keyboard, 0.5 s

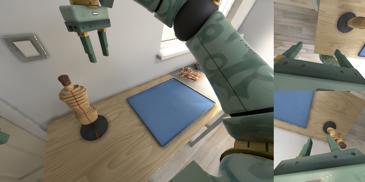R -125 114 306, 1 100 0, -43 0 -90, 50. L -364 220 55, 0 100 0, 88 0 47, 110. Base. Head -28 42. Camera 518, 0 67 74, 100 0 0

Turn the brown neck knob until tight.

esc
